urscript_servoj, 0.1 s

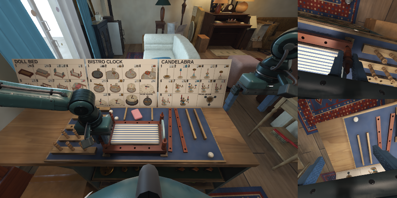R joints 130 67 -123 112 -75 89 -139, 401 -331 265, 0 -1 -100, 2 100 -1, 110. L joints 106 48 -123 125 87 -67 74, 359 186 120, 0 0 -100, 1 100 0, 19. Torso joints 481. Base. Head 0 41. Camera 113 0 556, 75 0 -66, 0 -100 0
servoj([2.2687, 1.1771, -2.1482, 1.9574, -1.3116, 1.5573, -2.4193]) # right
rq_move(0) # right
servoj([1.8553, 0.8291, -2.1475, 2.1755, 1.5238, -1.1627, 1.2922]) # left
rq_move(211) # left
set_torso([0.481])
set_base([0.000, 0.000, 0.0000])
set_head([-0.0008, 0.7212])

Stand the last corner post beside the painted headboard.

servoj([1.8430, 0.8263, -2.1521, 2.1720, 1.5093, -1.1545, 1.2963]) # left
rq_move(255) # left
set_head([-0.0034, 0.7190])
